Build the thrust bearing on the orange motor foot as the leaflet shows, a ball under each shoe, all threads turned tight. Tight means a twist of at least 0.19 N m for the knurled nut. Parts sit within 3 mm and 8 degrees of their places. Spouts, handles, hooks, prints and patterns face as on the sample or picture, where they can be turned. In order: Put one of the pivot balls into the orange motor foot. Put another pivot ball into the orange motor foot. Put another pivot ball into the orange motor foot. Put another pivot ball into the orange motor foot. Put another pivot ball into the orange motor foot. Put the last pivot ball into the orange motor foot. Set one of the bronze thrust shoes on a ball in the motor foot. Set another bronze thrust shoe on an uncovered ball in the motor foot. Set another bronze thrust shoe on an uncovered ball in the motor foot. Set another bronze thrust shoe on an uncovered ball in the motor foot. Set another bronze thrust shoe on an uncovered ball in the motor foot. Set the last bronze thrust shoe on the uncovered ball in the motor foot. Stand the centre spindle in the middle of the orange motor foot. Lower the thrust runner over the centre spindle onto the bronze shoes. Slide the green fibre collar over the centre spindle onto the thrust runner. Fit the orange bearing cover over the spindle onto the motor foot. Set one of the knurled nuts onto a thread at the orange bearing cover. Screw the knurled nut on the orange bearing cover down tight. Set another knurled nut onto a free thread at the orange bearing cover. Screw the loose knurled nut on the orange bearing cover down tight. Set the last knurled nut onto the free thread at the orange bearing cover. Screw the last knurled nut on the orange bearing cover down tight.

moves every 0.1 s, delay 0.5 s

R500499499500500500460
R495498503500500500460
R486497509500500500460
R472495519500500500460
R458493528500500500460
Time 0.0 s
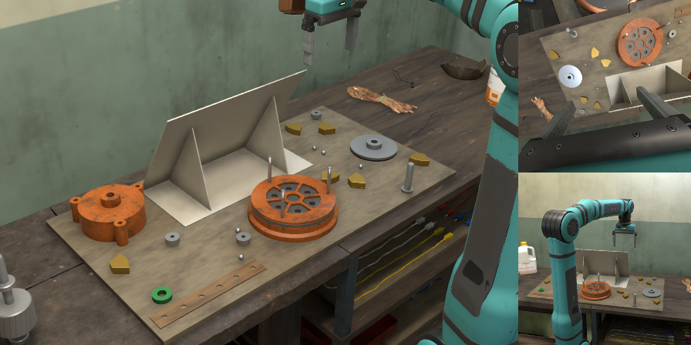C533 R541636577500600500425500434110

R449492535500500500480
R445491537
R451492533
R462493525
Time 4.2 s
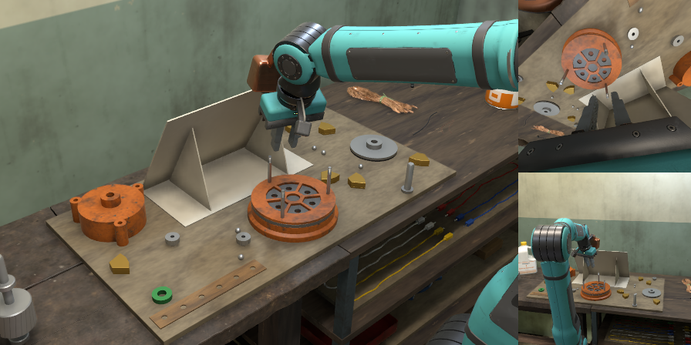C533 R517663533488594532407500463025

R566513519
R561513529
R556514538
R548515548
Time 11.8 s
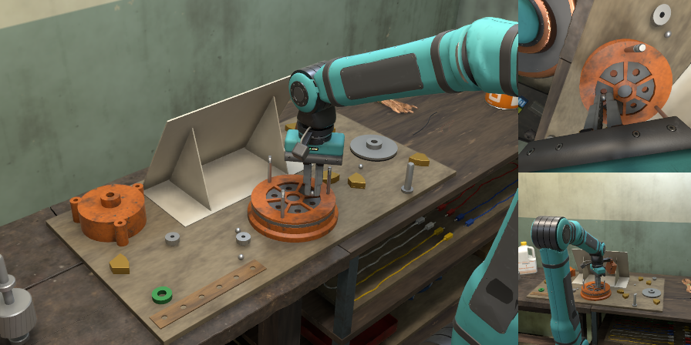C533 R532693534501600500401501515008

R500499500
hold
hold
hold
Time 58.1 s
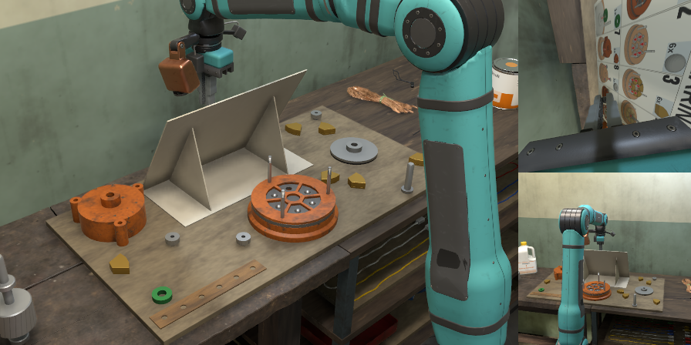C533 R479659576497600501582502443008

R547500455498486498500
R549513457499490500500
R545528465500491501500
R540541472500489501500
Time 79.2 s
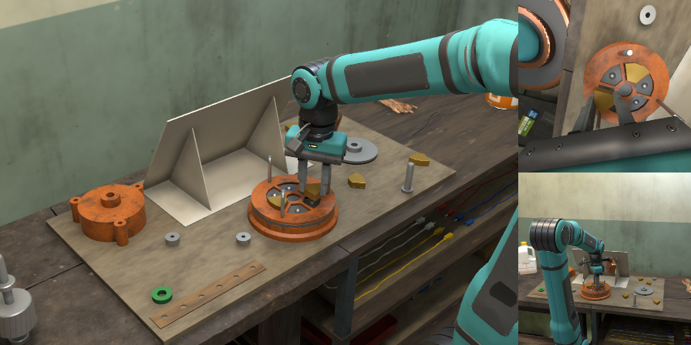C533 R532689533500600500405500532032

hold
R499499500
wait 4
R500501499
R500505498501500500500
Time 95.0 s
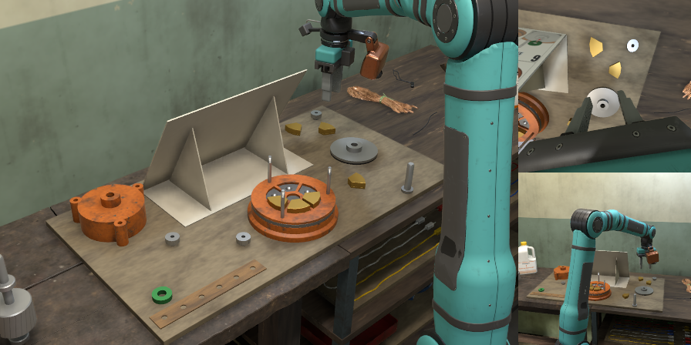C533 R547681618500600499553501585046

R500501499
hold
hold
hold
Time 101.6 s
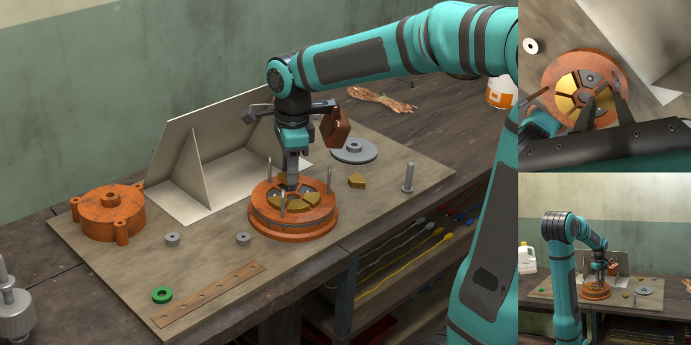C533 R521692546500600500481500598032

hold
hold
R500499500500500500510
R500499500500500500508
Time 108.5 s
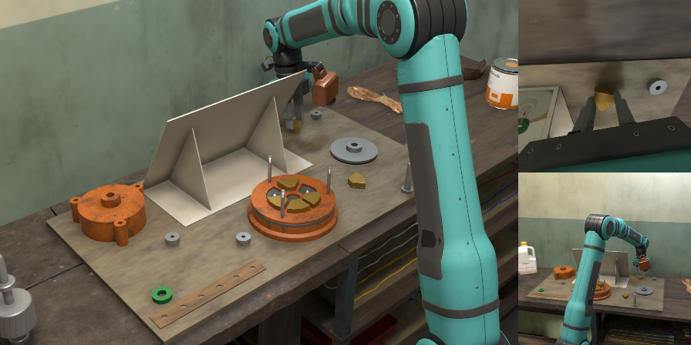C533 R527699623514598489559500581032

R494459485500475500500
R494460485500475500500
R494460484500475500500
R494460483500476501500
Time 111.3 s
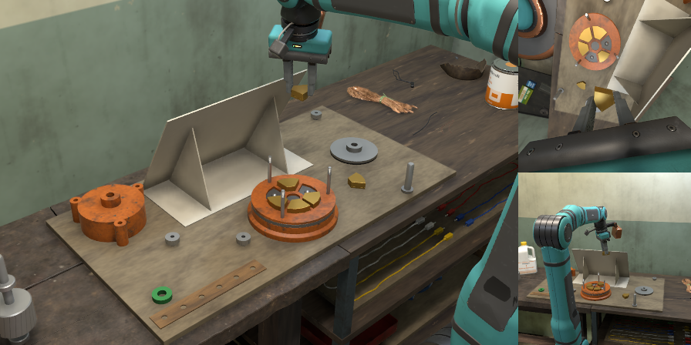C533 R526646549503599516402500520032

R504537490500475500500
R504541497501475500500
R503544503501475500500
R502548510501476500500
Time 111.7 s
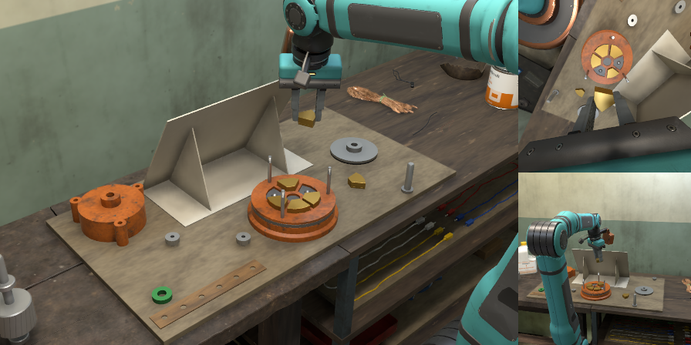C533 R528655538498599517400500492032

R501550516500476500500
R501547519500479500500
R501538518500483501500
R501525513501489501500
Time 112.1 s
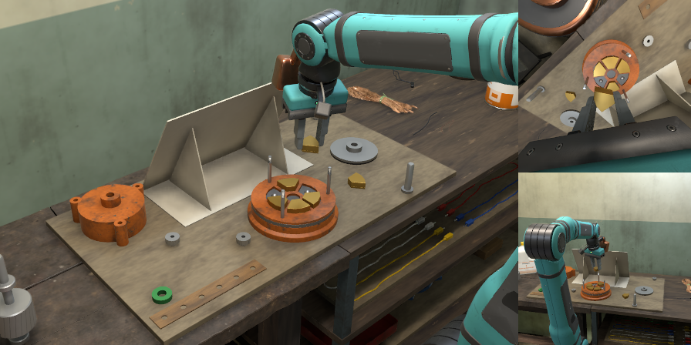C533 R530668535494599516407500463032

hold
R501503502501498500500
hold
hold
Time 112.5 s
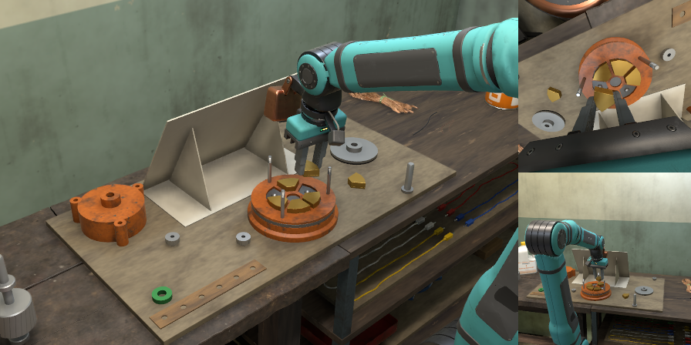C533 R530684540490599513420500440032

hold
R501502500
R501505500
R501509499
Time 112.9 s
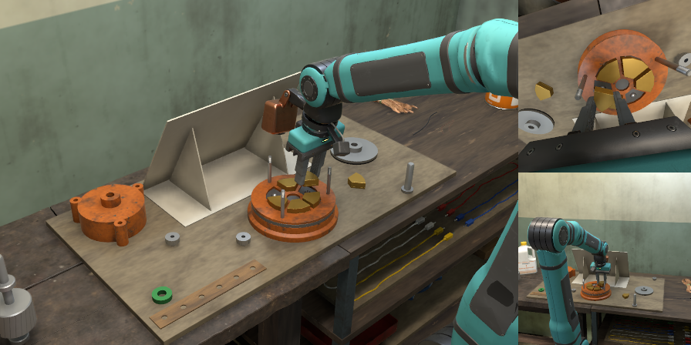C533 R530689543488598513424500435032

R501510499
R501509499
R501508499
R501506499
R500504499
R500502499
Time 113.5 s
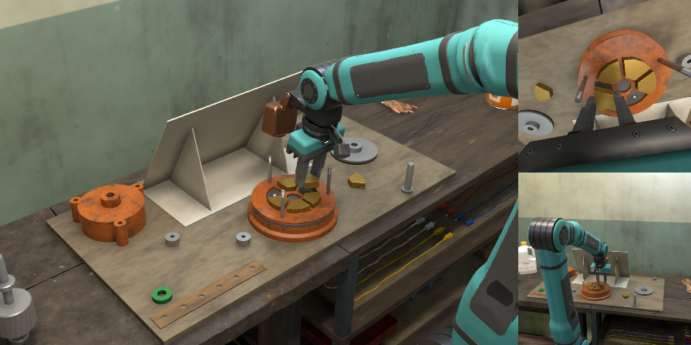C533 R530691543489598513424500435032

hold
hold
hold
R501499499500500500510
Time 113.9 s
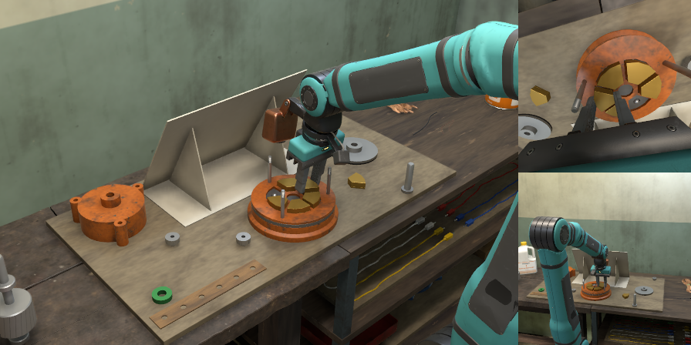C533 R530694543489598513424500435032

R501499499500500500508
hold
hold
R500499500
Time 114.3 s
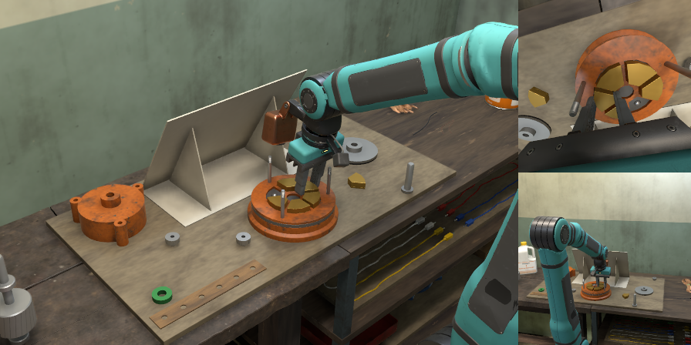C533 R530695543489598513424500435032

hold
hold
hold
hold
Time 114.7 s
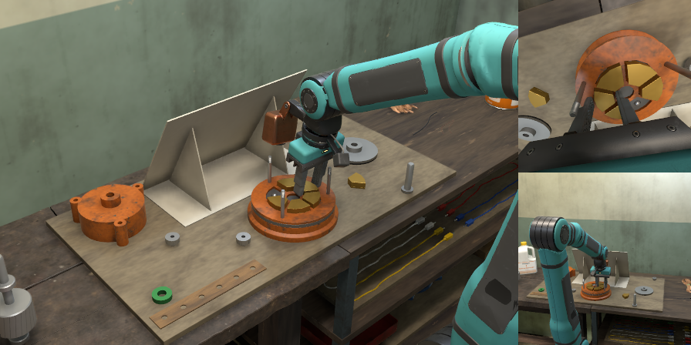C533 R530695543489598513424500435040

hold
R501499500
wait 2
R502489499500501500506
R505477500501502501500
R516462502503506503500
R528453504506509506500
R539449507509513508500
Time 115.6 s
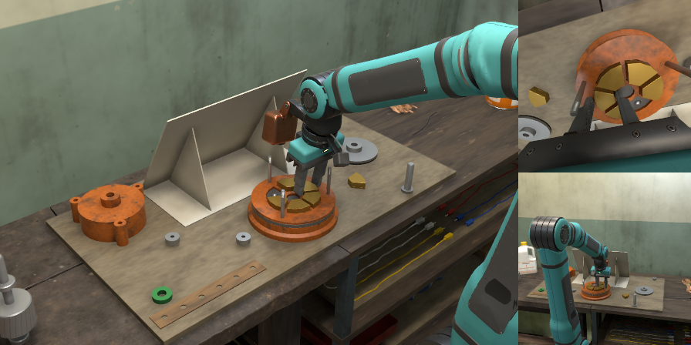C533 R530695543489598513424500435040

R546453509510515507500
R550471515507516502500
R550494522502516496500
R541520530494514492500
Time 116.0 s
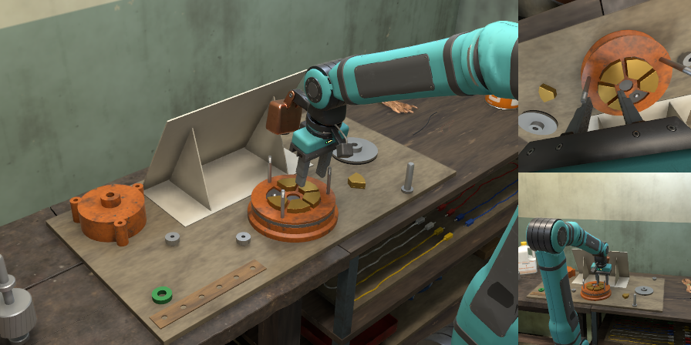C533 R534686544487598516421500438046

R530539534487511491500
R519550536482509492500
R513552534480507493500
R509543527483506495500
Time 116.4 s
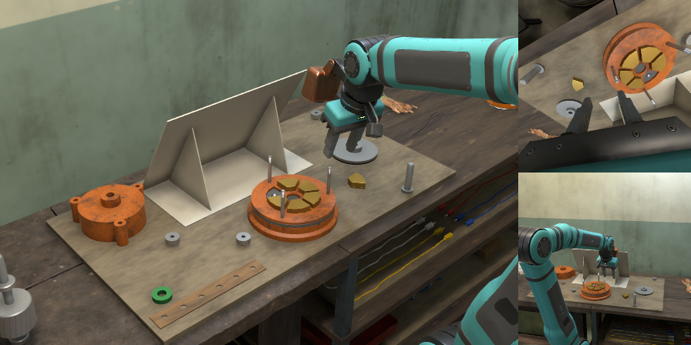C533 R549674548485595527412500453046

R506531519487504496500
R503516510
R502507504497501499500
hold
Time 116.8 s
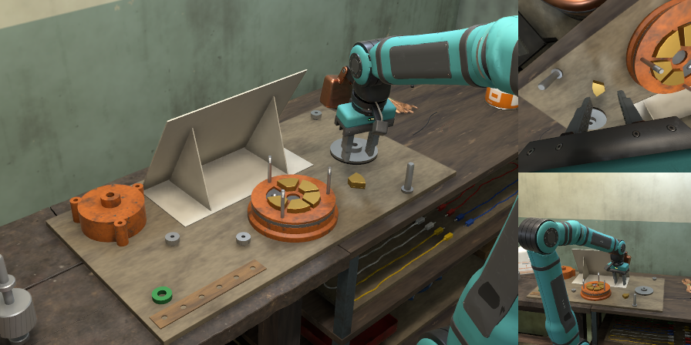C533 R557688560497599512407501463046

hold
R500499499
hold
R500502499
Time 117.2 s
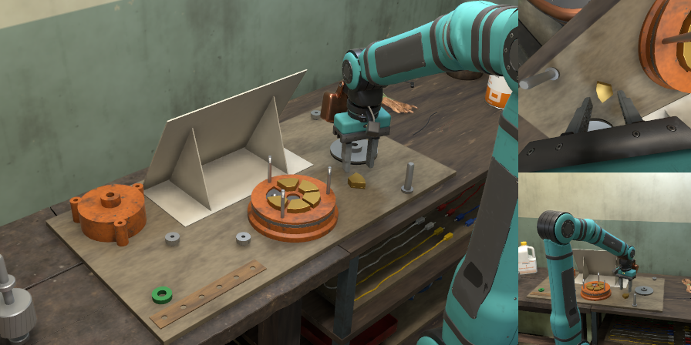C533 R559696565500600500406500467046

R499508499
R499515499
R500520499
R500519499
R501515500
R500509499
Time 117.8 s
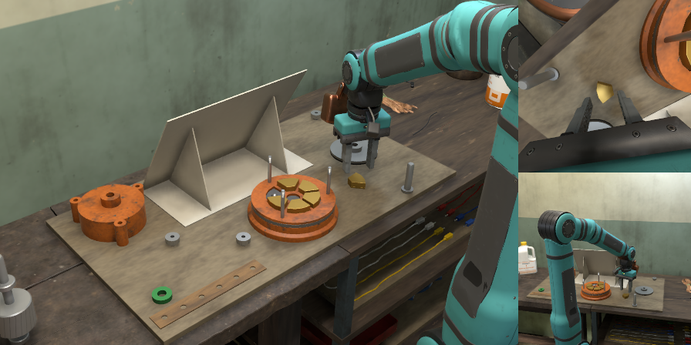C533 R559697565500600500406500467046

hold
hold
hold
hold
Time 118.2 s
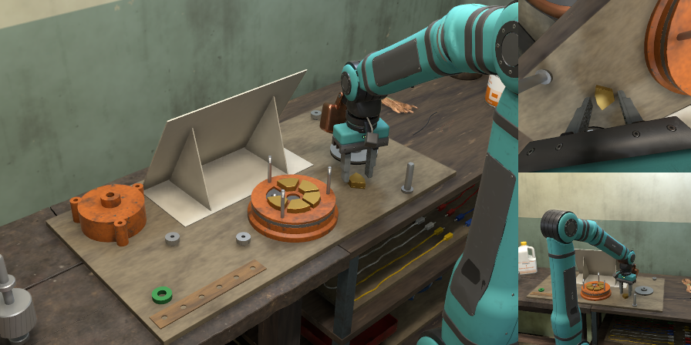C533 R559704565500600500406500467046

R500499500500500500460
R500499500500500500460
R500499500500500500460
R501499499500500500490
R501493498500500500490
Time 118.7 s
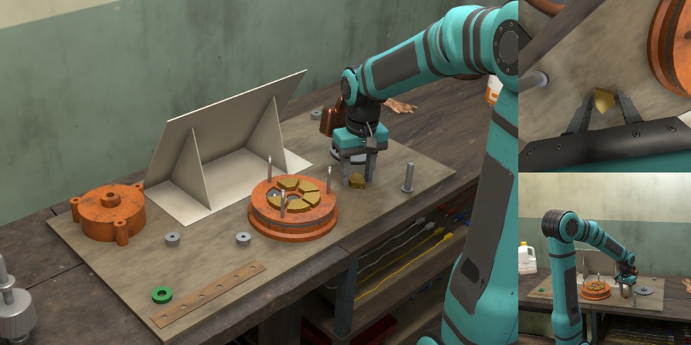C533 R559705565500600500406500467046

R501482497500500500490
R503470488
R506461473
R508461455
R508467442
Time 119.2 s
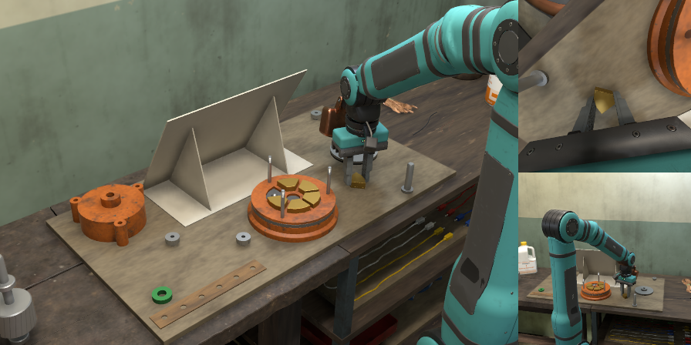C533 R559705565500600500406500467032

R503477436500499500500
R496484437500497500500
R490489445500492500500
R487493456500485501500
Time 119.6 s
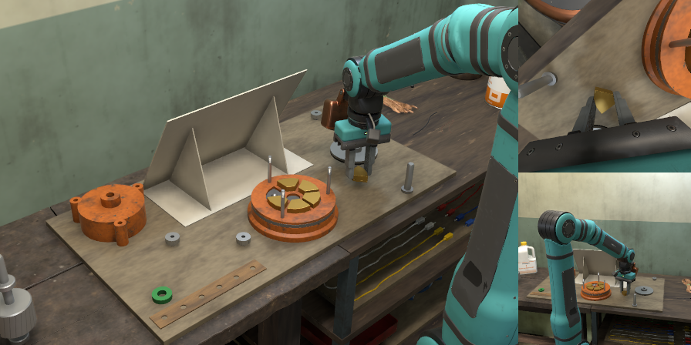C533 R560696560500600500406500467032

R486496468499480501500
R485497478499477501500
R485497483499476500500
R485497486500475500500
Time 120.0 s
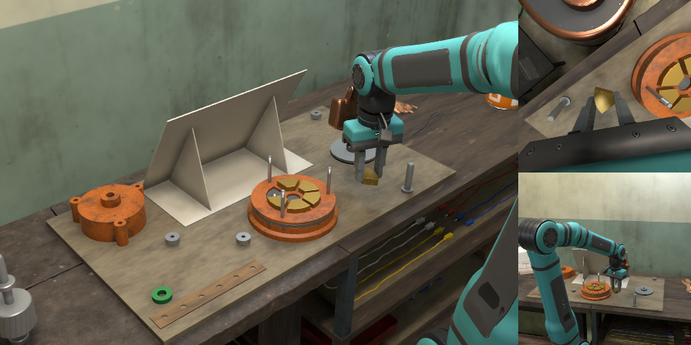C533 R561688540500600501406501465032

R485498487500475500500
R485498489500476501500
R484498491500476501500
R483498493500476501500
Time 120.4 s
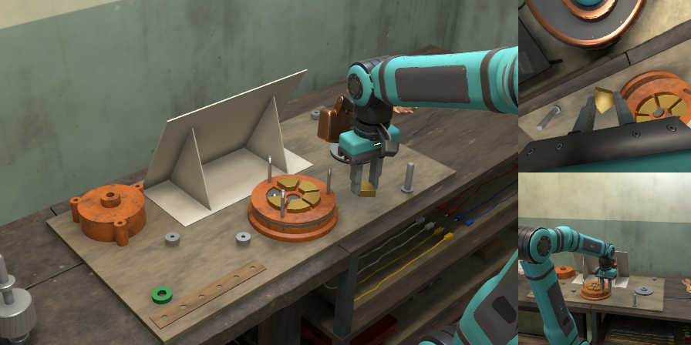C533 R556687529500600500416500446032

R482498494500475500500
R482498494500476500500
R482498495500476500500
R482498498500476500500
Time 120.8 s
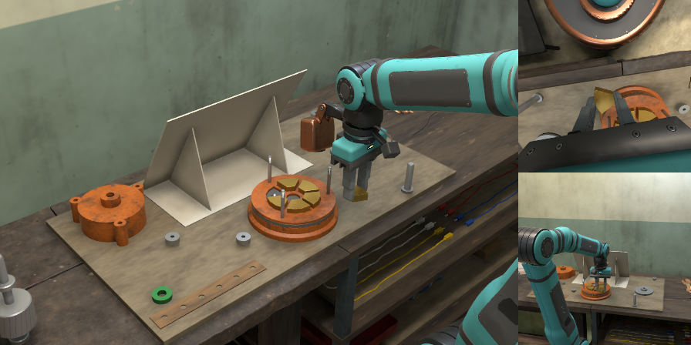C533 R551687525500600500435500424032

R482498500500476500500
R481498502499476500500
R481498502499476501500
R481499503500476501500
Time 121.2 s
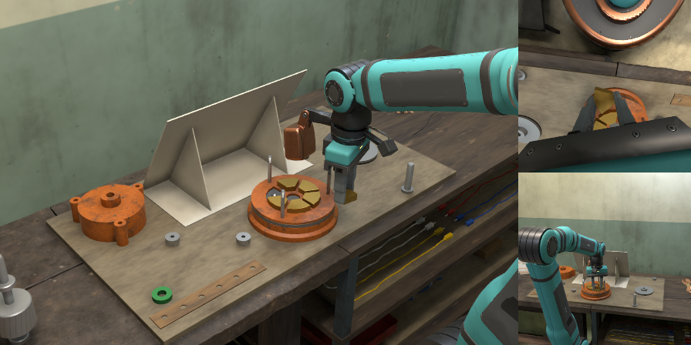C533 R545686523500600500458500409032

R482499503500476501500
R483499505500476500500
R483498507500475500500
R483499508500475500500
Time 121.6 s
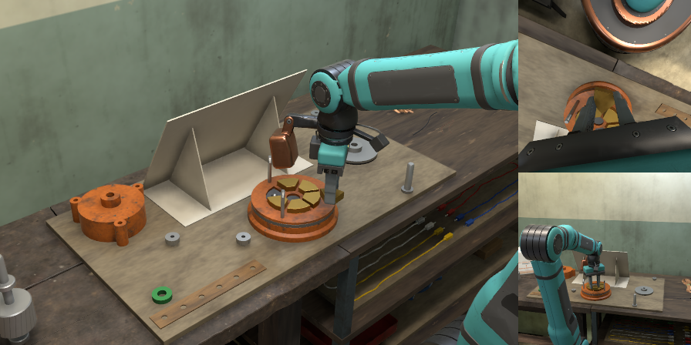C533 R539686523500600500485500401032

R484498508500476500500
R484499508500476500500
R484499509500476500500
R484499510500476501500
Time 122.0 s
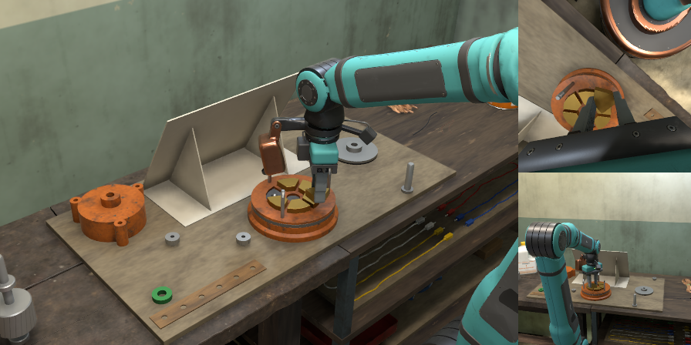C533 R533686525500600500513500401032

R485499510500476501500
R485499511500476500500
R486499511500476500500
R486499512500476500500
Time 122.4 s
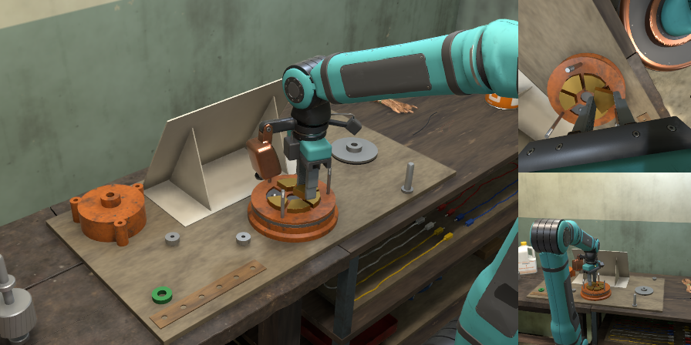C533 R527686528500600500540500408032

R487500512500476500500
R487501513500476500500
R488502513500476500500
R488503513500476500500
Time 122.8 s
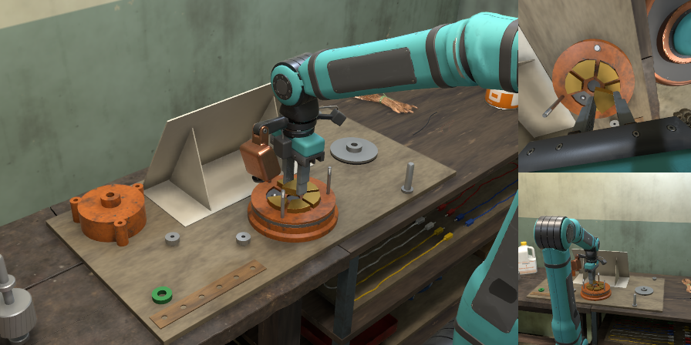C533 R522686531500600500564500423032

R491504511500479500500
R493505508500483500500
R496504504500489500500
hold
